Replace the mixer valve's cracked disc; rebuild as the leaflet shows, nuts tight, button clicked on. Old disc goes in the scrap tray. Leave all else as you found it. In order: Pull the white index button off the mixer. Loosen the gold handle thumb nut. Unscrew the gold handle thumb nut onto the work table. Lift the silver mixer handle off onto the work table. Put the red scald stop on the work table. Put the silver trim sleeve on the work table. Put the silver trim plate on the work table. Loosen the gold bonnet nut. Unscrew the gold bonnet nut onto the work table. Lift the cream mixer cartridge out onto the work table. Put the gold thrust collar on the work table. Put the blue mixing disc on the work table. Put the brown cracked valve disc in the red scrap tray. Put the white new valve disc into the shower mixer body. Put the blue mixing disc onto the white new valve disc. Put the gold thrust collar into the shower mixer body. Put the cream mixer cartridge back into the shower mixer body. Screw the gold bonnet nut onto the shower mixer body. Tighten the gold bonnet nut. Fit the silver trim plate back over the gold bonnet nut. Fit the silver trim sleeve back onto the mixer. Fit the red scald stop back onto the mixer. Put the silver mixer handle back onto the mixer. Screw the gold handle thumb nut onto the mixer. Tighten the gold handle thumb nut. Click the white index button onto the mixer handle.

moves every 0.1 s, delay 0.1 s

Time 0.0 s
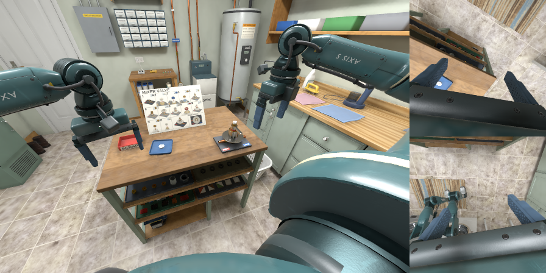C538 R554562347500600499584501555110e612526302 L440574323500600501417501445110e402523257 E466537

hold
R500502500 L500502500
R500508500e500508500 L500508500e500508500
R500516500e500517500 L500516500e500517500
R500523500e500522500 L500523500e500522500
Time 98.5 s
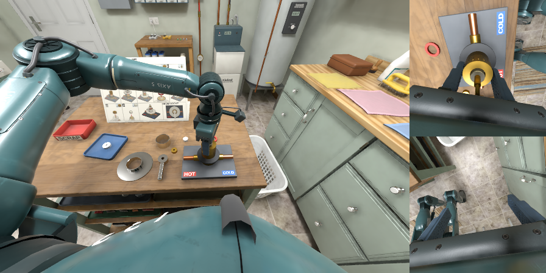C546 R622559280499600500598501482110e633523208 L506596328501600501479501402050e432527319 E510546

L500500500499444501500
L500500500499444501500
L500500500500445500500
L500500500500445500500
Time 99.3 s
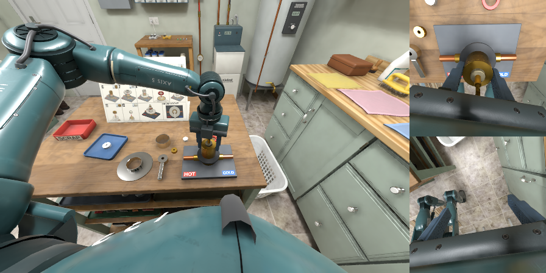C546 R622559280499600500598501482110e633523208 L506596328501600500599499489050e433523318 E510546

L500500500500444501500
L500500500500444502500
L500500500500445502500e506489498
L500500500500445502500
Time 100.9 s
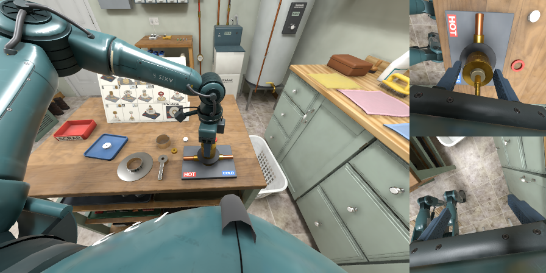C546 R622559280499600500598501482110e633523208 L506596328500600500520500598061e436516317 E510546

L500501500500554499500
L500501500500555499500e496506501
L500500500500555500500
L500499500500556500500
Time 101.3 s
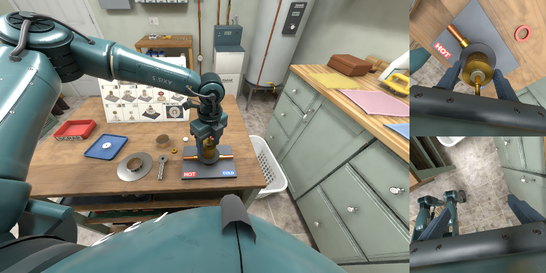C546 R622559280499600500598501482110e633523208 L506596328500600500584500554061e435519318 E510546

L500500500499556500500
L500501500499555500500
L500500500500555499500
L500500500500555499500e499505501
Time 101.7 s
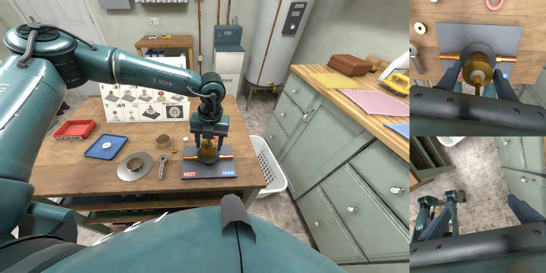C546 R622559280499600500598501482110e633523208 L506596328500600500597500474061e434522318 E510546

L500500500500555500500
L500500500500556500500
L500500500499556499500
L500500500499555499500e497503500
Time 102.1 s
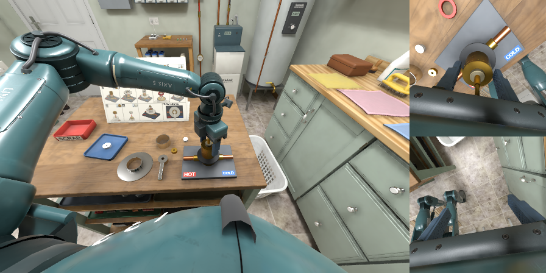C546 R622559280499600500598501482110e633523208 L506596328500600500545500411061e433525319 E510546

L500500500500555500500
L500500500500555500500
L500500500499555499500
L500500501499555499500
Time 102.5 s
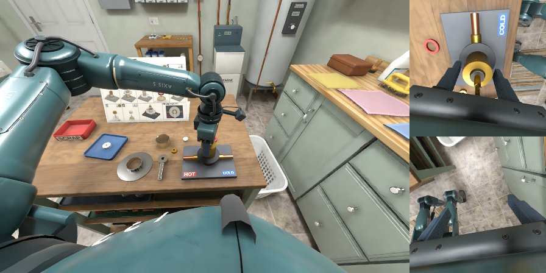C546 R622559280499600500598501482110e633523208 L506596328500600500465500406061e433527319 E510546

L500500500500556500500e500504501
L500500500500556500500
L500500499500556499500
L500501500500555499500e500503500
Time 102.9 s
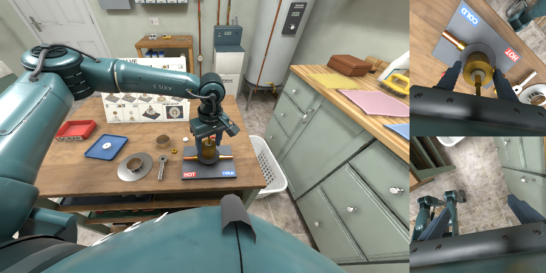C546 R622560280499600500598501482110e633523208 L506597328500600500407500463061e432530320 E510546

L500500500500555500500
L500500500500555500500
L500500500499555500500
L500500500499556500500e499501500
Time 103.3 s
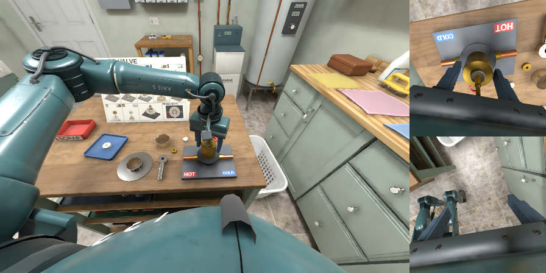C546 R622559280499600500598501482110e633523208 L506596328500600500410500544061e432531320 E510546

L500500500500556499500
L500500500500551499500
L500500500500532500500
hold
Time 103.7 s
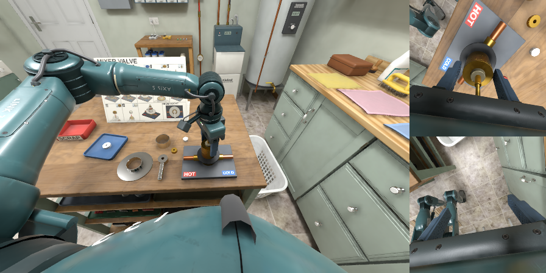C546 R622559280499600500598501482110e633523208 L506596328501600500466500594061e431532320 E510546

L500500500500502500500
L500500500500500500460
L500500500500500500460
L500500500500500500460
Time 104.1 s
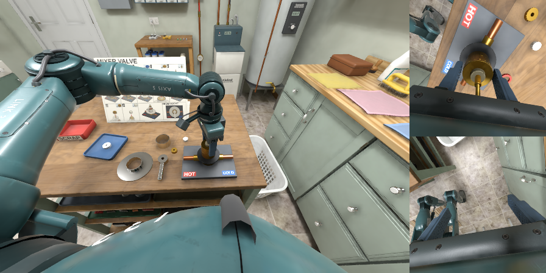C546 R622559280499600500598501482110e633523208 L506596328500600500470500595053e432532320 E510546

L500500500500500500490
L500500500500496500490
L500500500500477500490
L500500500500456501500
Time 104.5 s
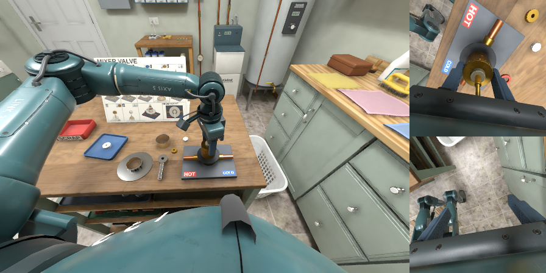C546 R622559280499600500598501482110e633523208 L506596328500600500464500593051e432532320 E510546

L500500500500446501500e502494500
L500500500500444501500
L500500500500445501500
L500500500500445501500
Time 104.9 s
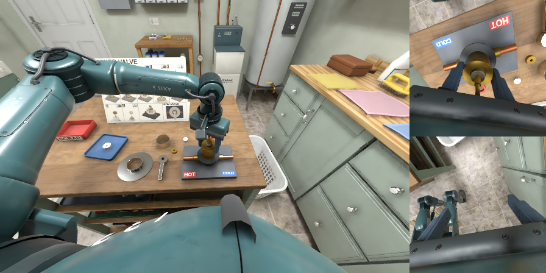C546 R622560280499600500598501482110e633523208 L506596328501600500408501539051e432531320 E510546

L500500500500444501500
L500500500500444502500e502492499
L500500500500445502500
L500500500500445502500
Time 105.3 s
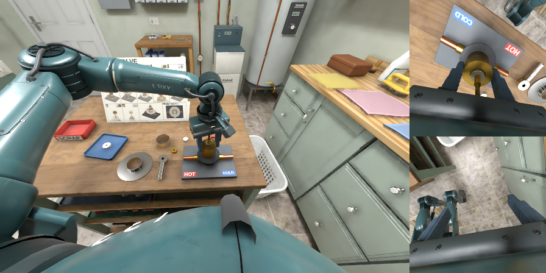C546 R622559280499600500598501482110e633523208 L506596328501600500409501458051e432529319 E510546

L500500500500444502500
L500500500499444501500
L500500500499445501500
L500500500499445501500e504494500
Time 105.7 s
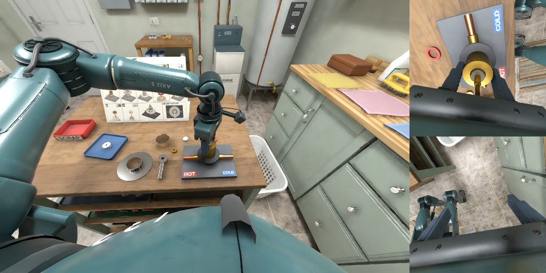C546 R622559280499600500598501482110e633523208 L506596328501600501470501405051e432527319 E510546

L500500500499444501500
L500500500500444501500
L500500500500444500500
L500500500500445500500e503494499
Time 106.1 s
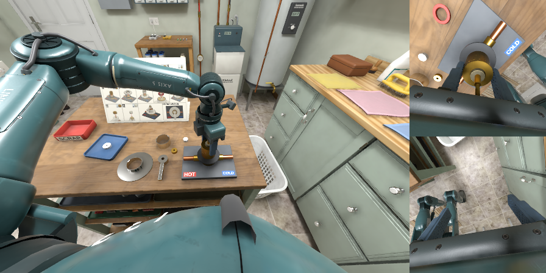C546 R622560280499600500598501482110e633523208 L506596328500600500550500414051e433526319 E510546

L500500500500445501500
L500500501500444501500
L500500501500444501500
L500500501500445501500e504491498
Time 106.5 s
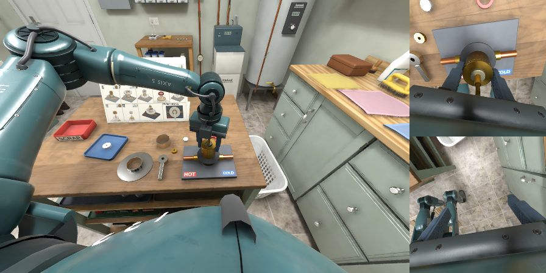C546 R622559280499600500598501482110e633523208 L506596328501600500598499479051e433523319 E510546

L500500501500445501500
L500500501500444501500
L500500501500444502500
L500500501500444502500
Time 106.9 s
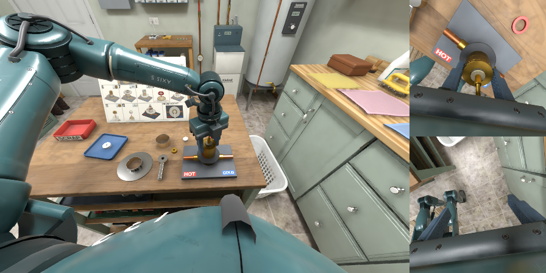C546 R622559280499600500598501482110e633523208 L506596328501600500581499558051e434519318 E510546

L500500500500445502500
L500500500499449501500e505490498
L500500500499468501500
L500500500499488501500
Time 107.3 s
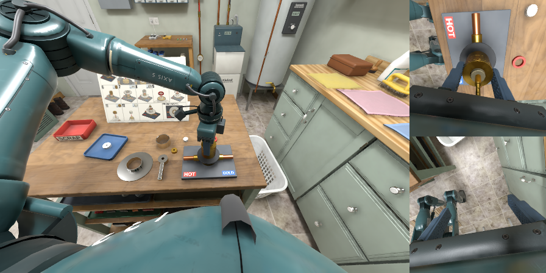C546 R622559280499600500598501482110e633523208 L506596328501600501518499598051e436516317 E510546

hold
hold
L500500500499500500511
hold
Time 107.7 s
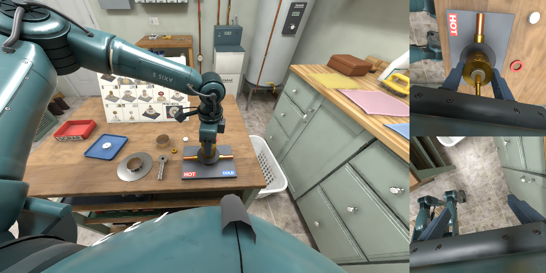C546 R622559280499600500598501482110e633523208 L506596328500600501513499599052e436515317 E510546

hold
hold
L500500500500504500500
L500500500500523500500
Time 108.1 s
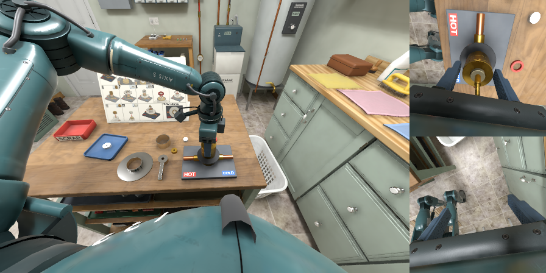C546 R622559280499600500598501482110e633523208 L506596328500600500514500599062e436515317 E510546

L500500500500544500500
L500500500500554500500
L499500500499555499500
L499500500499555499500
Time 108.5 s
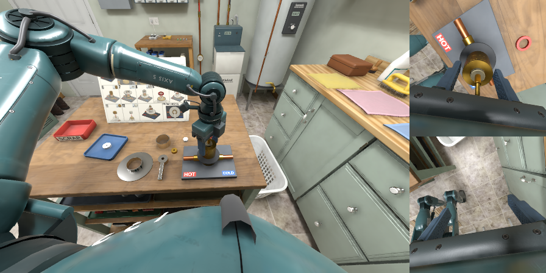C546 R622559280499600500598501482110e633523208 L506596328500600500571500571062e435518318 E510546

L500500500500555500500e498505501
L501500500500556500500
L501500500500556499500
L500501500500555499500
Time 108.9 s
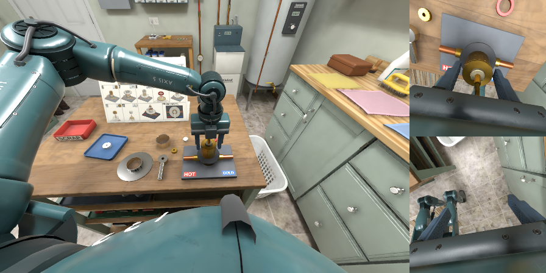C546 R622559280499600500598501482110e633523208 L506596328500600500600500495062e434521318 E510546

L499500500500555499500
L499500500500556500500e500505501
L500500500500556500500
L501500500499555500500
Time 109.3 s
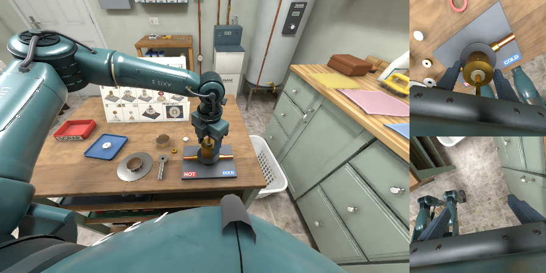C546 R622559280499600500598501482110e633523208 L506596328500600500563500423062e433524319 E510546

L500500500499555500500
L500500500500556499500e498502500
L500500500500556499500
L500500500499555500500
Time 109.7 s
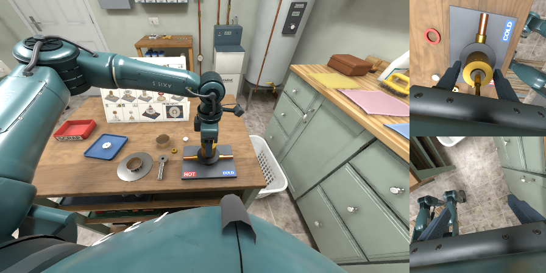C546 R622559280499600500598501482110e633523208 L506596328500600500485500401062e433527319 E510546

L500500500499555500500
L500500500500555499500
L500500500500555499500e498502500
L500500500500556500500
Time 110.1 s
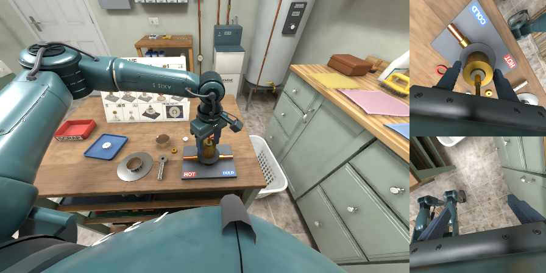C546 R622559280499600500598501482110e633523208 L506596328500600500417500444062e432529319 E510546

L500500500499556500500
L500500500499555500500
L500500500500555499500
L500500500500556499500e500501500
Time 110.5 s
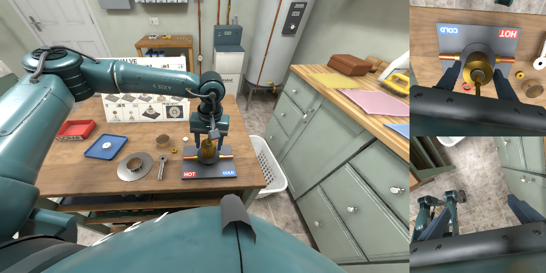C546 R622559280499600500598501482110e633523208 L506596328500600500403500524062e432531320 E510546

L500500500500556500500
L500500500500555500500
L500500500499551500500
L500501500499532500500
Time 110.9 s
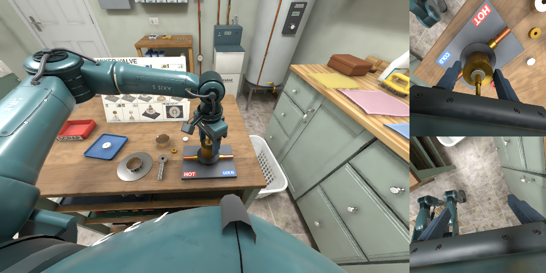C546 R622559280499600500598501482110e633523208 L506596328500600500452500588062e432532320 E510546

L500500500500512500500
L500500500
L500500500500500500460
L500500500500499500460
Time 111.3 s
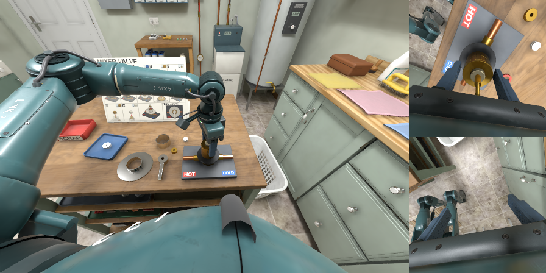C546 R622559280499600500598501482110e633523208 L506596328500600500470500595062e432533320 E510546

L500500500500499500460
L500500500500500500460
L500500500500496500490
L500500500500477500490
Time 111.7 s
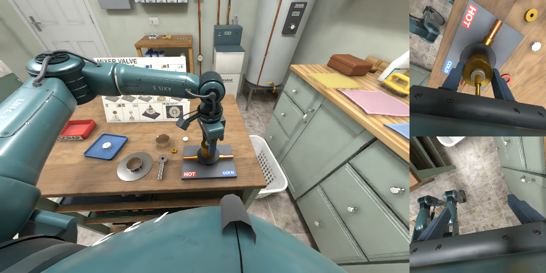C546 R622559280499600500598501482110e633523208 L506596328500600500469500595051e432533320 E510546

L500500500500456500490e500494499
L500500500501446500500
L500500500501445501500
L500500500501445501500
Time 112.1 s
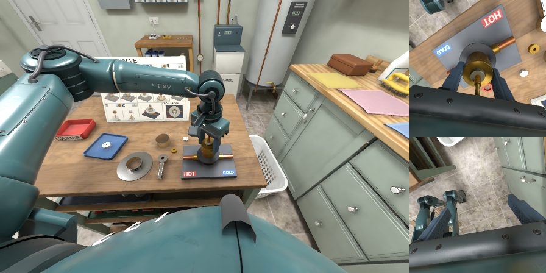C546 R622559280499600500598501482110e633523208 L506595328501600500418501557051e432531320 E510546

L500500500500445501500
L500500500500445501500
L500500500500444502500
L500500500500444502500e504492500
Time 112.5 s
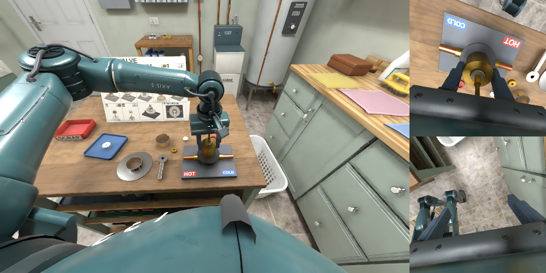C546 R622559280499600500598501482110e633523208 L506595328501600500402501479051e431530319 E510546

L500500500500444502500
L500500500500445502500
L500500500499445502500
L500500500499444501500
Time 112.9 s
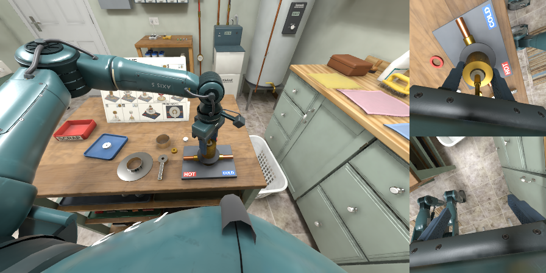C546 R622559280499600500598501482110e633523208 L506596328501600501450501413051e432528319 E510546

L500500500499444501500e502492499
L500500500499445501500
L500500500499445501500
L500500500500444501500
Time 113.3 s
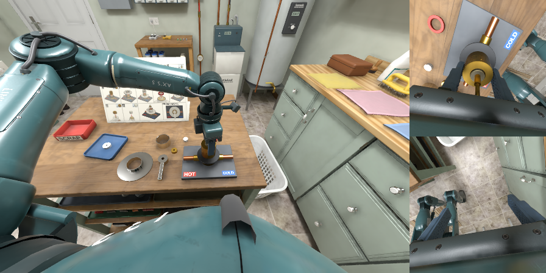C546 R622559280499600500598501482110e633523208 L506596328500600500531500405051e433525319 E510546

L500500500500444500500
L500500500500444500500
L500500500500445501500
L500500500500445501500e502490498
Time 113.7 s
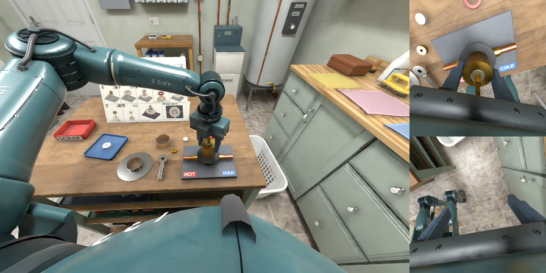C546 R622559280499600500598501482110e633523208 L506596328500600500591500459051e433524319 E510546

L500500500500444501500
L500500500500444501500
L500500500500445501500
L500500500500445501500
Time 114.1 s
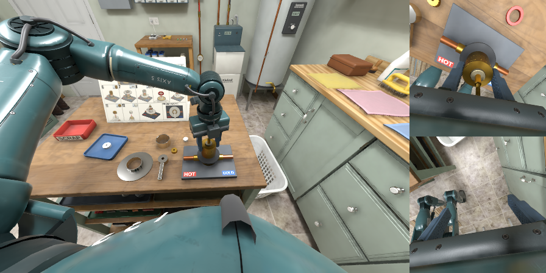C546 R622559280499600500598501482110e633523208 L506596328501600500591499540051e434520318 E510546

L500500500500444502500
L500500500500444502500e506489498
L500500500499448501500
L500500500499468501500
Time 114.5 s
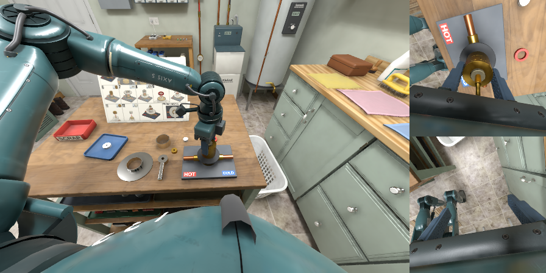C546 R622559280499600500598501482110e633523208 L506596328501600501532499595051e435517317 E510546

L500500500499489501500
L500500500499498500500
hold
L500500500499500500511
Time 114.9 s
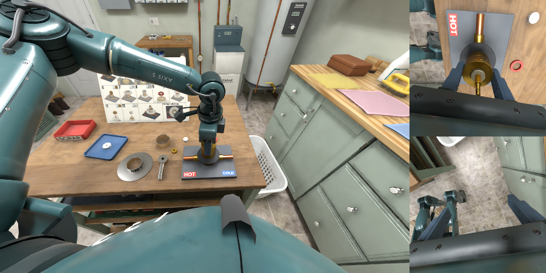C546 R622559280499600500598501482110e633523208 L506596328500600501513499599051e436516317 E510546

hold
hold
hold
L500500500500504500500
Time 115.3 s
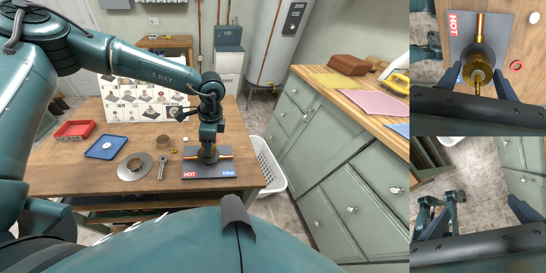C546 R622559280499600500598501482110e633523208 L506596328500600500514500599062e436516317 E510546

L500500500500523500500
L500500500500544500500
L500500500499553500500
L500500500499555499500
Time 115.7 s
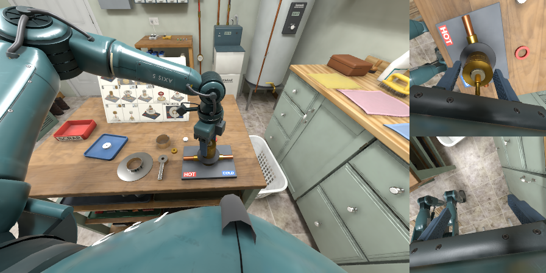C546 R622559280499600500598501482110e633523208 L506596328500600500555500584062e435517317 E510546

L500500500500556499500e497505501
L500500500500556499500
L500500500500556500500
L500500500500555500500
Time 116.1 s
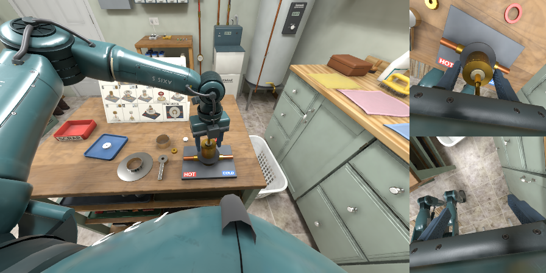C546 R622559280499600500598501482110e633523208 L506596328500600500599500516062e434521318 E510546

L500500500500555499500
L500500500500555499500
L500501500500555500500e500505501
L500500500500556500500
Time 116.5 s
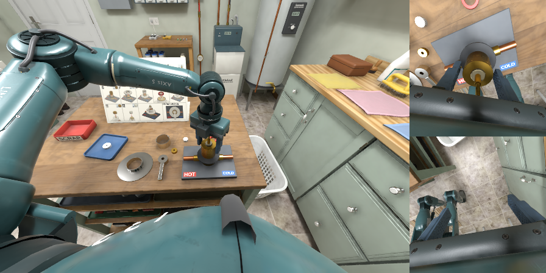C546 R622559280499600500598501482110e633523208 L506596328500600500578500438062e433524319 E510546

L500499500499556500500
L500500500499555500500
L500500500500555499500e498503500
L500500500500555499500
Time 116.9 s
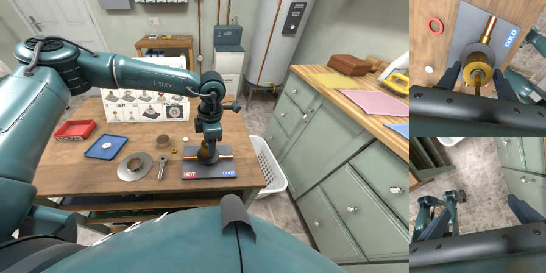C546 R622559280499600500598501482110e633523208 L506596328500600500506500400062e433527319 E510546

L500500500499556499500
L500500500499556500500
L500500500500555500500
L500500500500555499500e499501500
